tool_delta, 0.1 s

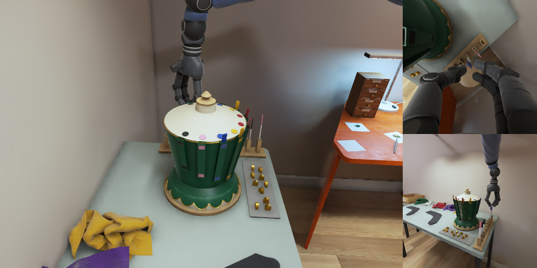R -37 411 892, -7 100 0, -65 -4 76, 12, tips 0 -18 177, 15 17 178, -15 17 178. Base. Camera 619, 1 52 85, 100 -3 0

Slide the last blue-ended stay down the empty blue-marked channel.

R498500515500500500501t500500500i500501500m500500500 B500500500
